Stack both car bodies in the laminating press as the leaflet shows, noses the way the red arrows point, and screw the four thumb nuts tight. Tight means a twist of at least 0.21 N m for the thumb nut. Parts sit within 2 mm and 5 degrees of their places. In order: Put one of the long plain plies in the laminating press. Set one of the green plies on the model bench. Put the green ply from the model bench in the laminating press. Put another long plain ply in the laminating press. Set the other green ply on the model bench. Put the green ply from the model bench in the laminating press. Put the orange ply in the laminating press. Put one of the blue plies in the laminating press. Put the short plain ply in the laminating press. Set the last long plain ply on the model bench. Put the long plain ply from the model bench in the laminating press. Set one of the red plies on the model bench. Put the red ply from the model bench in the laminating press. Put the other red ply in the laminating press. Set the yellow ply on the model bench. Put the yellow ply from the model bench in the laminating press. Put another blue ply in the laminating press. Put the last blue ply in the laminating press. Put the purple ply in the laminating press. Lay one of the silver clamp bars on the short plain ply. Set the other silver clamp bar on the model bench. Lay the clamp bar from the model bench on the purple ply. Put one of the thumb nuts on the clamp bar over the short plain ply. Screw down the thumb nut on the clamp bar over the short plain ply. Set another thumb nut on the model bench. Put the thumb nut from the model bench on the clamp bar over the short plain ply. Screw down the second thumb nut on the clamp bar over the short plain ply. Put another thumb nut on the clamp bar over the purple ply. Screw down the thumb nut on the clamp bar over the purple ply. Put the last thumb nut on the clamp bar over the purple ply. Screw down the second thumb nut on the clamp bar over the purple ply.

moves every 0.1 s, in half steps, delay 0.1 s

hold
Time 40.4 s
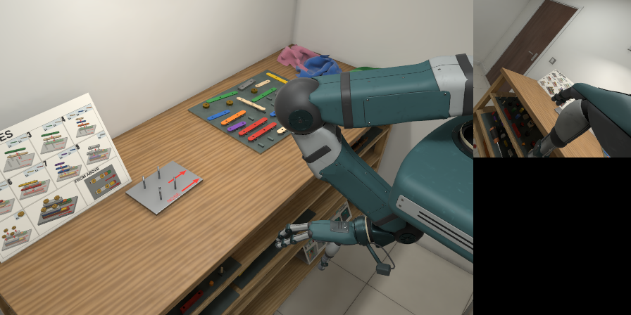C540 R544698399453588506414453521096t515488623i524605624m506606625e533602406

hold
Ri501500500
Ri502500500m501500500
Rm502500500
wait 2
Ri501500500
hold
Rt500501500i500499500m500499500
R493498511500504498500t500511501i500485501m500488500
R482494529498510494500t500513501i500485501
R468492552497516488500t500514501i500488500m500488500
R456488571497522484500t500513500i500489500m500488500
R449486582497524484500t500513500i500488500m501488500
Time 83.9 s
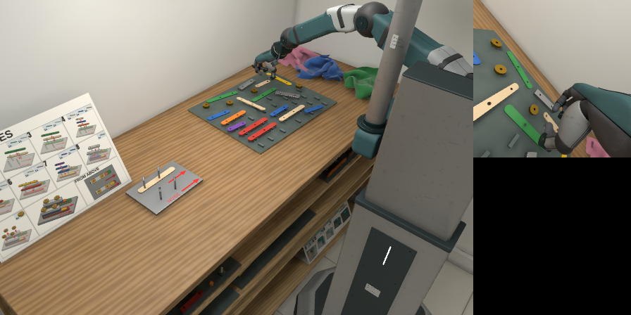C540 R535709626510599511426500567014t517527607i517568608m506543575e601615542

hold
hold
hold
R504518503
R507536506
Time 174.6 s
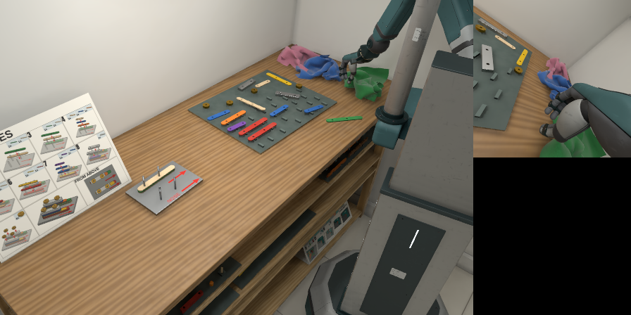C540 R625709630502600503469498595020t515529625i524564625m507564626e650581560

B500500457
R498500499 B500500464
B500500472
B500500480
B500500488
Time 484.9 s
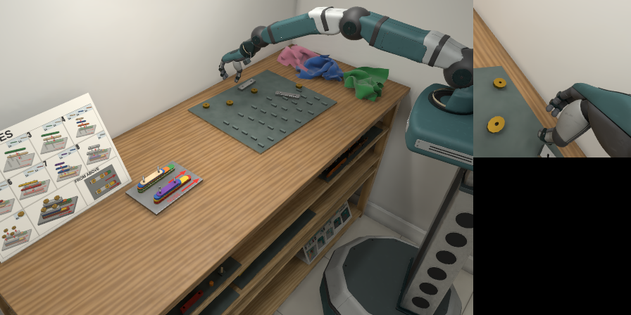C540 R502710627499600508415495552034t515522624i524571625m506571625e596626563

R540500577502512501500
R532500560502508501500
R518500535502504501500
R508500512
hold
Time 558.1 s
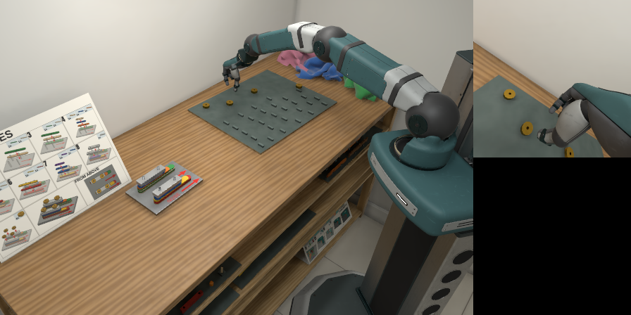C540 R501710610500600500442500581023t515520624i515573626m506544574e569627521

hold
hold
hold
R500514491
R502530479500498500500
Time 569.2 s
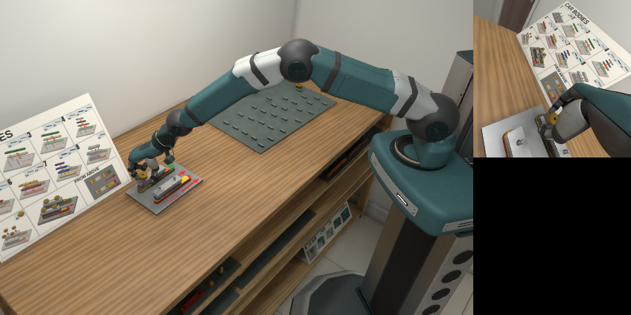C540 R439714480499600500402499518015t518528624i515572625m507544574e538610466

R504502538500506500500i499495500
R468500527i500493500
R454500505499500498500i500496500
R476502480500496500500i500499500
R493498466501494502500i500501500
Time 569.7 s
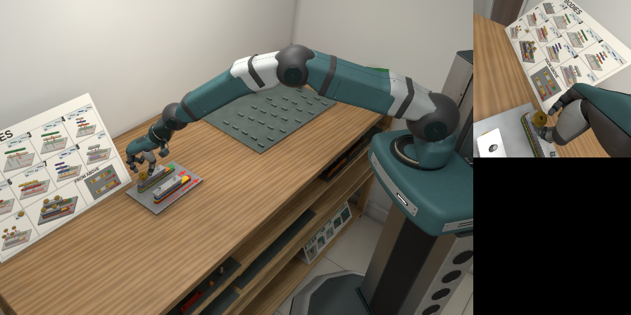C540 R435715487500600500402500521017t514523624i515567626m507544574e537616469

R488498459501494502500t505504500
R497500464500494500500t507506500
R533500476t508510500
R547498497500500500500t505510499
R526496519500504500500t500502500
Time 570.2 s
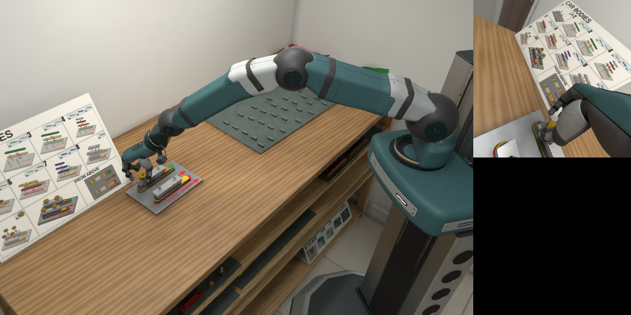C540 R438715479500600500401500516016t517525625i515568626m507544574e538611466

R506500532500506500500t498499500
R512504541500508500500
R502500539i500495499
R468500527t499499500i500493499
R454502505i500496499
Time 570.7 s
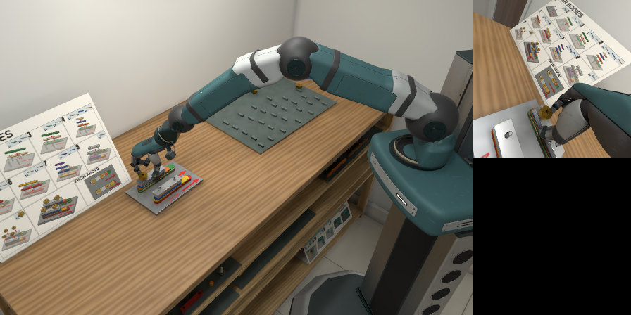C540 R439715486499600500402499521017t516526624i515571626m507544574e539611469

R476502480499498498500i500499500
R493498466500494500500i500501500
R490498458501494502500t506503500
R500500465501496502500t507506500
R531498477t508510499
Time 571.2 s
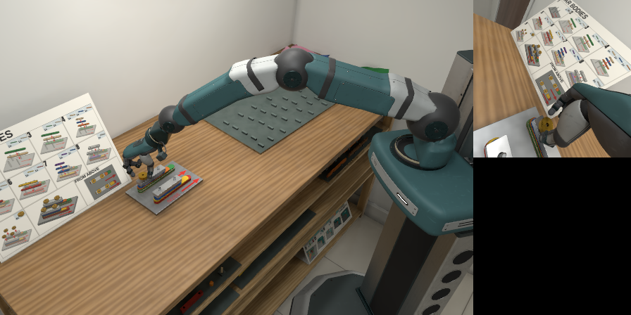C540 R434715482500600500402500518023t510517625i515568625m507544574e537617467

R544498496t505509499
R525498517500504500500t500502499
R506500532499506498500t498499500
R512502541499506498500t497498500
R504500538500506500500i499495499
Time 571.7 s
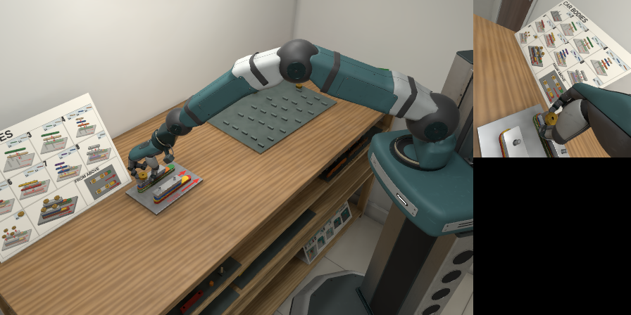C540 R439715483500600500402500519017t516526624i515573626m507544574e539610468

R468500527
R454502505500500500500
R476504480500496500500i500499500
R493498466500494500500t502501500i501500500
R490498458500494500500i500501500
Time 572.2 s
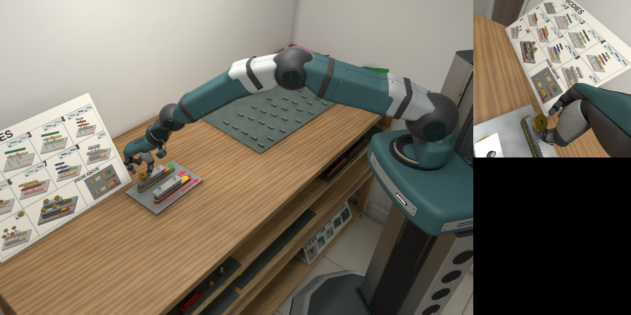C540 R434715486500600500402500520019t510522624i515568625m507544574e537617469

R500500465t508505500
R531500477501498502500t508510500
R545498497501500502500t505509499
R525496517500504500500t500502500
R506500532499506498500t498499500
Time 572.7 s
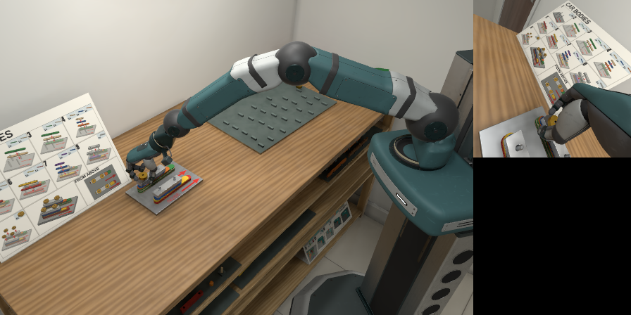C540 R438715479499600500401499517015t518526624i515570625m507544574e538611466

R512504541499506498500i500496500
R502502539500506500500t498498500i500495500
R468500527i500493499
R454500505500500500500
R476502480500496500500i500499500
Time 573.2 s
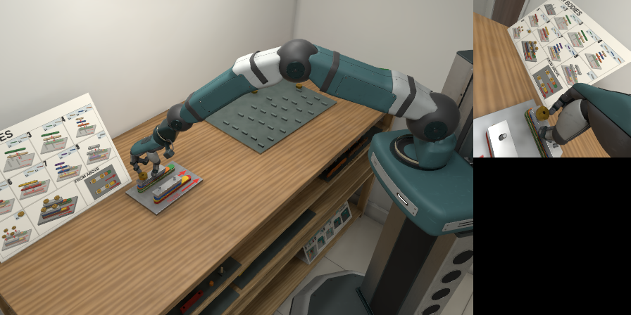C540 R436715487500600500402500521016t515525624i515568625m507544574e537616469

R493498466500494500500i500501500
R488498459500494500500t505505500
R498500466500496500500t506507500i500501500
R533500476t507511499
R546498495t505510498
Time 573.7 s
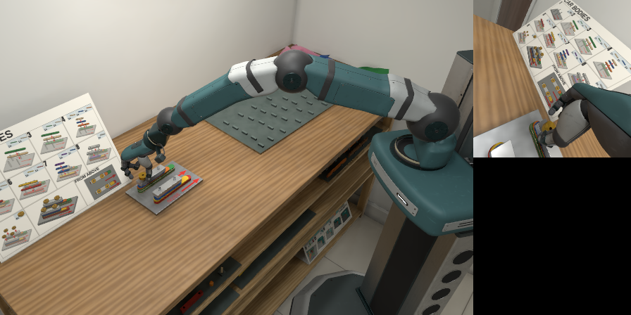C540 R434715480500600500401500517019t515522625i515569625m507544574e537613466

R525498517501502502500t501502499
R507500534500506500500t499498500
R512502541499506498500t498497501i500496500
R510500537499506498500
R492500521t499499500i500493499
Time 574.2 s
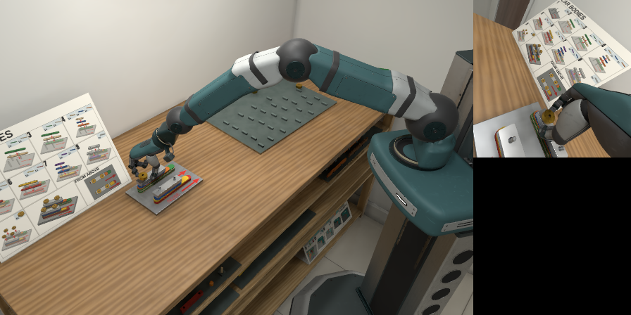C540 R439715484500600500402500520018t516526624i515574626m507544574e539610468

R480502509i500494499
R484502503i500499500
Ri500501500
hold
Ri500501500
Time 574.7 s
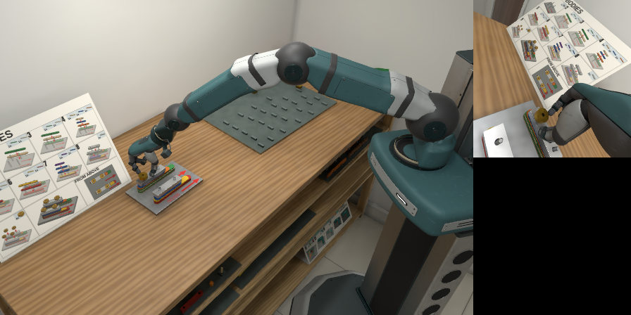C540 R437715487500600500402500521016t516525624i515568625m507544574e538613469

R492500501
R477498504
R476500495500498500500
R490502478500496500500
R497500464501494502500
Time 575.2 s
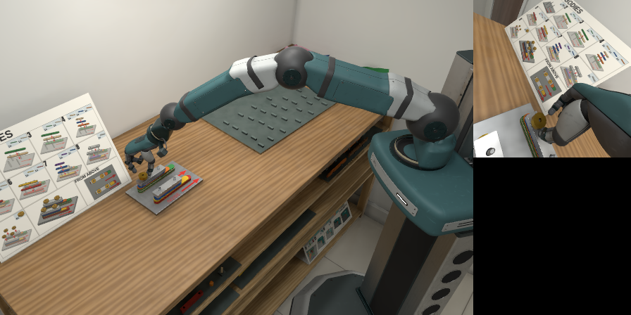C540 R434715487500600500402500520019t512522624i515568625m507544574e537617469

R488500459501494502500t505504500
R500500465500496500500t508507500
R533500476t508511500
R544498496t505510499
R525498517500504500500t500502500
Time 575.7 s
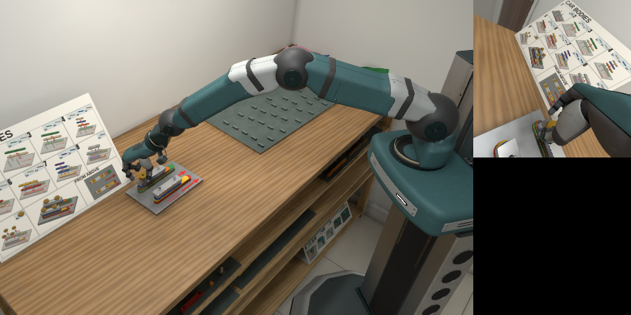C540 R437715479500600500401500517015t517526625i515568625m507544574e538611466

R506500532500506500500t498498500
R512504541500506500500t497497500
R502500539500506500500i499495499
R468500527i499493499
R454502505499500498500i500496499
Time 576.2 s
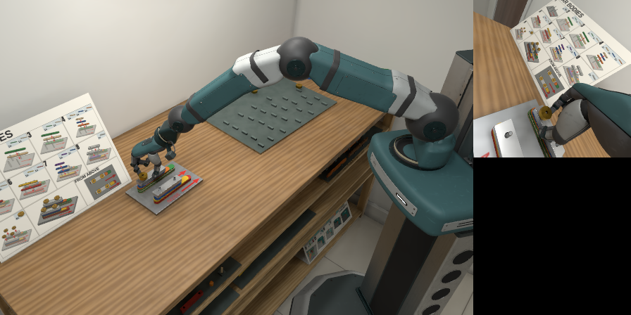C540 R439715487499600500402499521016t515525624i515569625m507544574e538614469

R476502480500496500500i500499500
R495498465501494502500i500501500
R490498458501494502500t505503500
R497500464500496500500t507506500
R531498477500498500500t508510499
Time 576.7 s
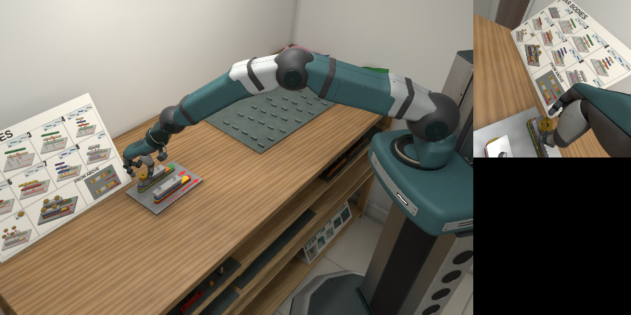C540 R433715481500600500401500517024t512517625i515568625m507544574e537616466

R545498497t505509499
R526498519500504500500t500502500
R508500532500506500500t498499500
R514502540499506498500t498498500
R502500539499506498500i500495499
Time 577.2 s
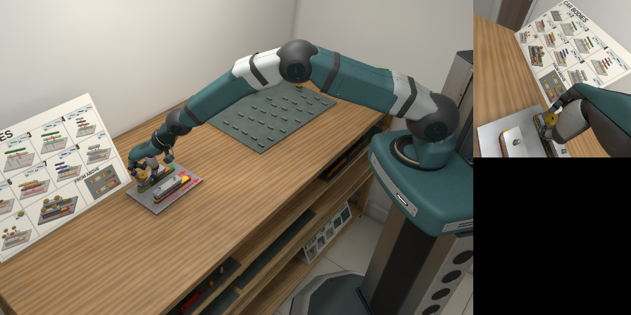C540 R439715482499600500402499518017t516526624i515573626m507544574e538611467

R468500527i500493499
R454502505500500500500
R476502480500496500500i500500501
R493498466501494502500i500501500
R488498459501494502500i500501500
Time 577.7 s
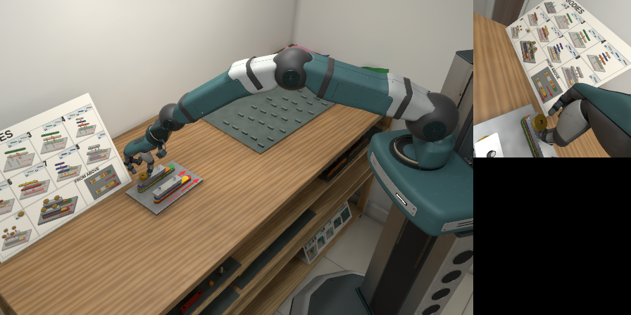C540 R434715486500600500402501520019t511522624i515568625m507544574e537617469

R499500463t507506500
R533500476500498500500t507510500
R545498497500500500500t504509499
R524498520500504500500t500502500
R506500532500506500500t498499500
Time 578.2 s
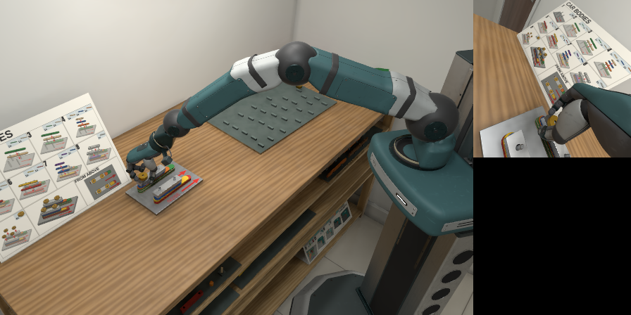C540 R439715479499600500401499517016t517527624i515572626m507544574e538611466

R513502538500506500500t498498500
R504500538500506500500i500495499
R468500527i500493499
R454502505499500498500
R476502480500496500500i500499500
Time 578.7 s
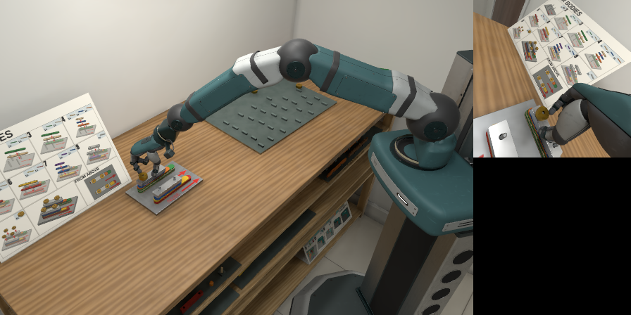C540 R437715487499600500402499521016t515525624i515569625m507544574e538614469

R493498466501494502500i500501500
R488498459501494502500t505503500
R498500466500496500500t507506500
R531500477t508510499
R544498496t505509499
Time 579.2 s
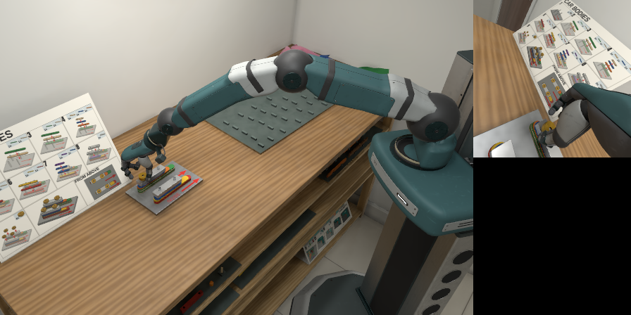C540 R434716480500600500401500517019t515522625i515568625m507544574e537614466

R525496517500504500500t500502500
R508500533500506500500t498499500
R514502540499506498500
R502500539499506498500i500495500
R468500527t499499500i500493499
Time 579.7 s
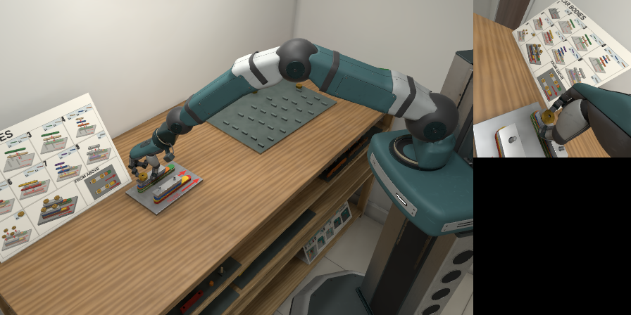C540 R440715485500600500402500520018t516526624i515573626m507544574e539611469

R454502505500500500500
R476502480500496500500i500499500
R493498466501494502500i500501500
R488498459501494502500t505503500
R499500463501494502500t507506500i500501500
